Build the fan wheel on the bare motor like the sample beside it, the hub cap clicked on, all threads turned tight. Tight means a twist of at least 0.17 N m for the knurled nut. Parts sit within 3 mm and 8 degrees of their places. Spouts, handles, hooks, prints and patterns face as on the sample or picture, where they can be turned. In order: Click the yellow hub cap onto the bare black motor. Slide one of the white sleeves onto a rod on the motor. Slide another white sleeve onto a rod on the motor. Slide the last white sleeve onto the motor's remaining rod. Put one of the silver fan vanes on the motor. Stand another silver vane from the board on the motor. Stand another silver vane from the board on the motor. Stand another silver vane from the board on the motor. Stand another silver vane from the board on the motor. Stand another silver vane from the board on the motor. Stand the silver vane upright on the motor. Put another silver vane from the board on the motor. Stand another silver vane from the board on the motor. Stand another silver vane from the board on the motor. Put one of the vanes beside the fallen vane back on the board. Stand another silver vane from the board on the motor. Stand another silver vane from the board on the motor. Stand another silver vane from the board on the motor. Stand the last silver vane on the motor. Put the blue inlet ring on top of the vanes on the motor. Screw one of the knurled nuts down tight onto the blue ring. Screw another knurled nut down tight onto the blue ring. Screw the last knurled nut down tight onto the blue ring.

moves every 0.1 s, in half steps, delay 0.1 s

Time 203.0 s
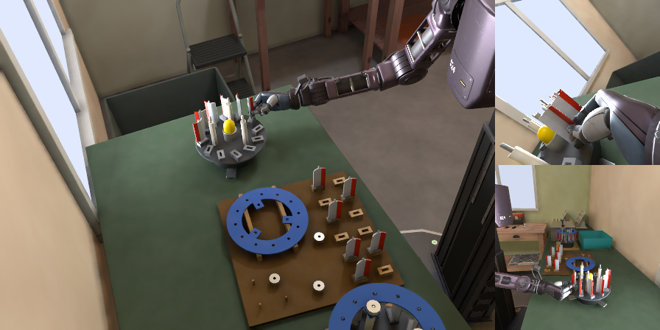C547 R485725506430505429430511570000t514533604i514543605m505538553r491536547l482535543e597709525

hold
hold
hold
hold
Rt501506498i501496499
Rt500499500i500501500
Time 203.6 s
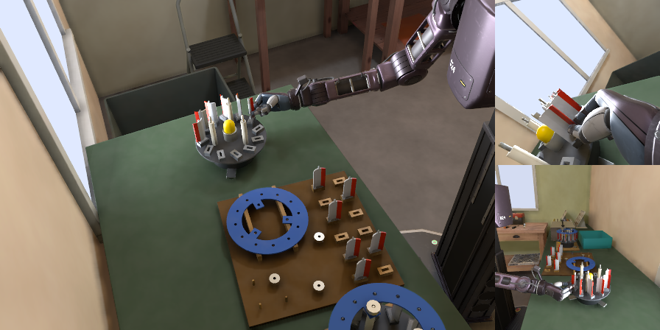C547 R485725506430505429430511570000t514533604i514544606m505538553r491536547l482535543e598709524

Rt500498500i500502500
Rt500496500i499504500
Rt500493500i498512500m500499502r500500501l500500501
Rt500492500i498515500m500499506r501497503l500499503
Rt499496500i499507499m500498504r500499505
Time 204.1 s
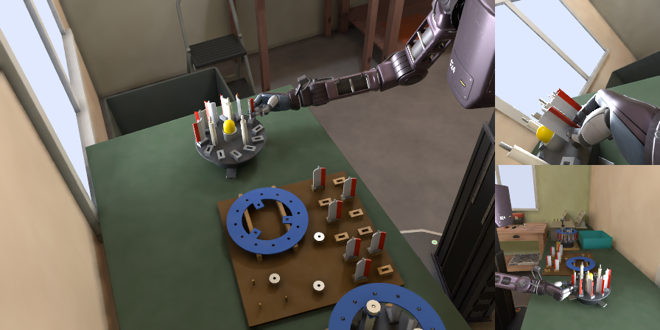C547 R485725506430505429430511570007t513525604i513552606m505537555r491535548l482534544e598709524

Rt500501500i500501499m500500505r500499503l501499504
Rm500500504r500500502l501499503
Rt500502500i500498500r500500502l501499503
R506500503
R517498514m500500501r500500502
